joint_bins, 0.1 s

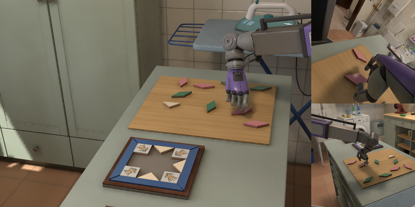R joints 21 74 156 27 -100 -135, 568 -118 29, 1 0 -100, -37 93 0, 21, tips 17 20 106, 17 76 105, 6 36 87, -8 31 79, -18 32 70. Torso joints 706. Base. Camera 286 1260 814, 35 -80 -48, -92 -38 -4

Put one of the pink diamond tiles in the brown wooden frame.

128 128 128 128 128 128 57 128 128 128 128 128 128 128 128 128 128 128 128 128 128 128 128 128 128 128
